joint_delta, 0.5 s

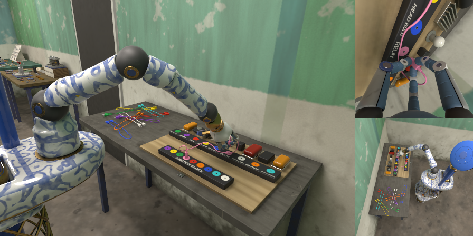R joints 60 58 33 84 13 13 -61, 644 -340 88, 67 0 -75, 75 1 67, 10, tips 0 -13 146, 12 4 146, -12 5 146. Torso joints 576. Base. Camera -144 -814 558, 65 66 -37, 71 -70 1

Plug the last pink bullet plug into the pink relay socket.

R572560586531478424433490t500512494i485493492m514494492 B500500500
